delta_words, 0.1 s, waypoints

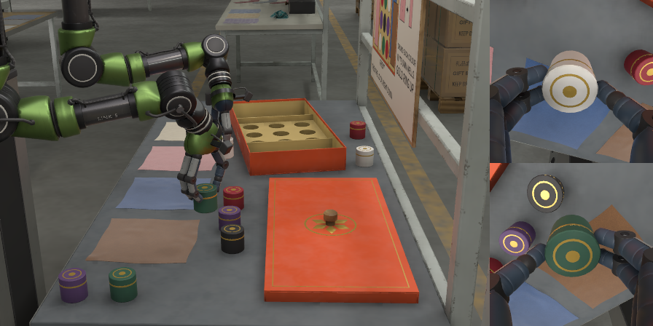R -95 538 1321, 0 100 0, -67 0 -75, 44, tips 0 -31 145, 12 30 147, -12 31 147. L -67 542 1673, 0 100 0, 26 0 -97, 44, tips 0 31 145, 12 -31 146, -12 -30 147. Base. Camera 1480, -1 34 94, 100 2 0

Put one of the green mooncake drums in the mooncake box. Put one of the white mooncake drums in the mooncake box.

R near 1 tipaway 0 close 15t500515496i500488497m500487497 L up 1 near 1 ccw 1 close 14t500486497i500513497m500513497 B500505500
